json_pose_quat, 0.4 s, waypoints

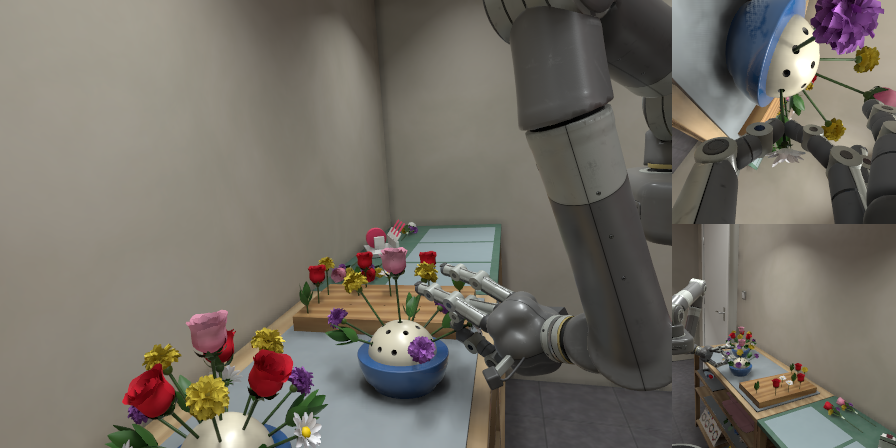R 400 96 116, 73 -65 -24, 38 9 92, 0, tips 0 -12 175, 30 95 176, 0 9 177, -30 95 176. Base. Camera 321 837 426, 35 -92 -16, -94 -34 -9
{"arm": {"position": [0.400, 0.096, 0.116], "rotation": [0.597, 0.657, 0.432, 0.161], "gripper": 0.000, "thumb": [0.000, -0.012, 0.175], "index": [0.030, 0.095, 0.176], "middle": [0.000, 0.009, 0.177], "ring": [-0.030, 0.095, 0.176]}, "base": [0.000, 0.000, 0.000]}

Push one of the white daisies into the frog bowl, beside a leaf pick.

{"arm": {"position": [0.416, 0.096, 0.107], "rotation": [0.596, 0.657, 0.433, 0.161], "thumb": [0.000, 0.001, 0.169], "index": [0.030, 0.094, 0.177], "middle": [0.000, -0.011, 0.167]}}
